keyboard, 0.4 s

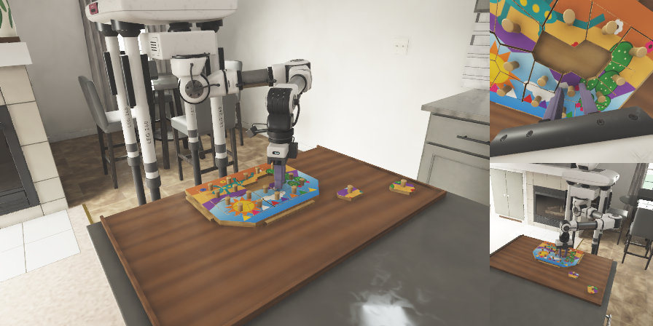R 83 402 777, 0 100 0, 29 0 96, 29. Base. Camera 1358, -1 40 91, 100 4 0

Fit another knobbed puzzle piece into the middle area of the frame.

> d15 r28 s1 q3
